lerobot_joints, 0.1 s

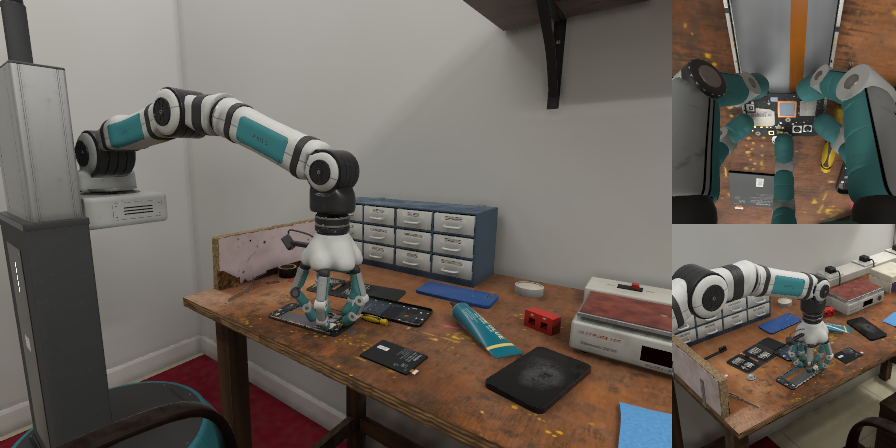R joints 83 70 42 0 69 -37, 153 -725 22, 0 2 -100, 69 -72 -2, 49, tips 0 -33 146, 28 -9 145, 21 27 146, -18 25 145, -33 -12 147. Torso joints 599. Camera -324 -1149 296, 75 64 -17, 65 -76 -1
{"j1.pos": 82.7, "j2.pos": 70.4, "j3.pos": 41.8, "j4.pos": 0.0, "j5.pos": 68.9, "j6.pos": -36.6, "grip.pos": 31, "thumb_x.pos": 0.0, "thumb_y.pos": -32.7, "thumb_z.pos": 145.7, "index_x.pos": 28.1, "index_y.pos": -9.0, "index_z.pos": 145.0, "middle_x.pos": 21.3, "middle_y.pos": 27.2, "middle_z.pos": 146.4, "ring_x.pos": -18.1, "ring_y.pos": 25.0, "ring_z.pos": 145.1, "little_x.pos": -33.0, "little_y.pos": -12.1, "little_z.pos": 146.6, "t1.pos": 598.7}

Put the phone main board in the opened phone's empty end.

{"j1.pos": 82.8, "j2.pos": 69.8, "j3.pos": 42.8, "j4.pos": 0.0, "j5.pos": 68.5, "j6.pos": -36.6, "grip.pos": 29, "thumb_x.pos": 0.0, "thumb_y.pos": -32.4, "thumb_z.pos": 145.5, "index_x.pos": 28.3, "index_y.pos": -9.5, "index_z.pos": 144.5, "middle_x.pos": 17.1, "middle_y.pos": 23.7, "middle_z.pos": 144.7, "ring_x.pos": -17.8, "ring_y.pos": 24.1, "ring_z.pos": 145.0, "little_x.pos": -29.2, "little_y.pos": -9.5, "little_z.pos": 145.4, "t1.pos": 598.7}
